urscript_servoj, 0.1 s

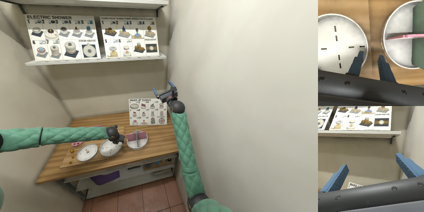R joints 21 -5 -18 117 17 -35 154, 816 48 1395, 85 48 24, 42 -87 26, 110. L joints 66 63 -103 108 -132 52 64, 683 393 913, 30 1 -95, 3 -100 0, 34. Torso joints 941. Base. Camera 151 14 1715, 80 6 -59, 8 -100 0
servoj([0.3644, -0.0874, -0.3179, 2.0470, 0.3025, -0.6102, 2.6948]) # right
rq_move(0) # right
servoj([1.1518, 1.0987, -1.8019, 1.8832, -2.3058, 0.9101, 1.1178]) # left
rq_move(177) # left
set_torso([0.941])
set_base([0.000, 0.000, 0.0000])

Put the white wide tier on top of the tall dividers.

servoj([1.1423, 1.1089, -1.8054, 1.8765, -2.3092, 0.8868, 1.0940]) # left
set_base([0.000, 0.000, 0.0007])
